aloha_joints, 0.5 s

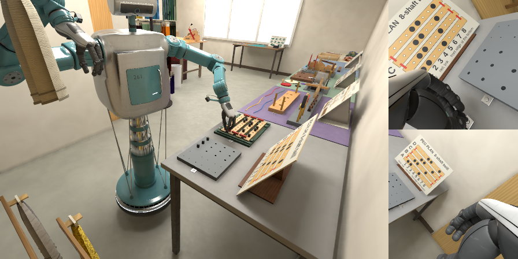R joints 70 75 -15 127 -84 103 -150, 356 -330 433, 0 0 -100, 95 30 0, 33, tips 15 23 124, 24 71 125, 6 70 125. L joints 61 57 -80 104 39 -50 52, 511 264 69, 0 0 -100, -99 17 0, 6, tips 14 -35 124, 24 -56 125, 6 -58 125. Torso joints 358. Base. Camera 1042 -541 595, -60 62 -50, 70 71 4
[1.073, 0.992, -1.392, 1.813, 0.679, -0.876, 0.905, 0.07, 0.014, -0.035, 0.124, 0.024, -0.056, 0.125, 0.006, -0.058, 0.125, 1.217, 1.302, -0.255, 2.209, -1.471, 1.796, -2.613, 0.34, 0.015, 0.023, 0.124, 0.024, 0.071, 0.125, 0.006, 0.070, 0.125, 0.358, 0.000, 0.000, 0.000]

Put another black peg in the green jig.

[1.058, 1.222, -1.393, 1.701, 0.964, -0.629, 0.563, 0.00, 0.015, -0.048, 0.120, 0.022, -0.050, 0.123, 0.006, -0.052, 0.122, 1.218, 1.302, -0.256, 2.208, -1.472, 1.797, -2.614, 0.34, 0.015, 0.023, 0.124, 0.024, 0.071, 0.125, 0.006, 0.070, 0.125, 0.358, 0.000, 0.000, 0.000]
